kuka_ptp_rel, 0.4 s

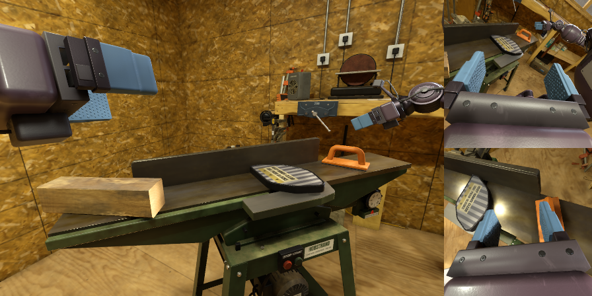R joints -50 36 53 128 -79 30 -27, 285 -603 169, 88 -5 -47, -12 -98 -13, 62. L joints 46 50 -17 123 -60 50 -29, 535 81 295, -6 -100 -8, -96 3 29, 94. Torso joints 170. Camera 303 223 290, 52 -81 -26, -85 -53 -4

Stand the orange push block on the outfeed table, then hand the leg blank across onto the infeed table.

R: PTP_REL {A1 -0.13, A2 4.56, A3 -1.18, A4 -5.53, A5 -8.78, A6 3.27, A7 3.31}
L: PTP_REL {A1 -0.04, A2 -0.03, A3 -0.01, A4 -0.05, A5 0.02, A6 0.03, A7 -0.06}
